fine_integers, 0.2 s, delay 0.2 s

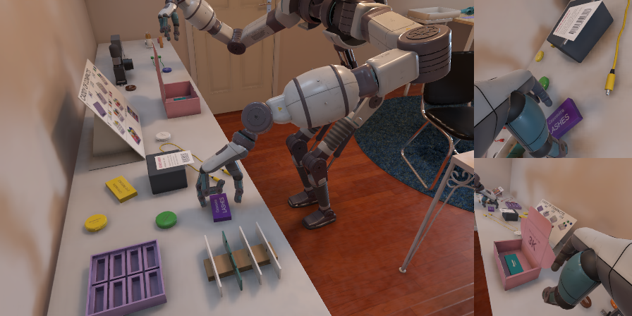R 706 -389 1079, -3 33 -94, 74 64 20, 22, tips 21 29 153, 22 87 155, 8 54 93. L 752 625 855, 7 34 -94, -99 14 -2, 51, tips 22 -9 153, 22 -106 154, 8 -54 93. Base. Camera 905 1279 1448, -25 -79 -56, -95 32 -2
70574,-38860,107867,-11824,-26964,-4426,2151,2111,2873,15342,2248,8685,15468,846,5443,9287,75242,62503,85492,-18705,21472,3084,5088,2164,-906,15312,2165,-10625,15439,848,-5443,9338,0,0,0

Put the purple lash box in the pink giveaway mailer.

70554,-38864,107876,-11823,-26967,-4444,2159,2110,2850,15280,2234,8705,15471,842,5459,9356,75344,63133,83588,-18679,21451,3029,5086,2166,-972,15311,2170,-10580,15438,880,-5398,9322,-3,3,-1
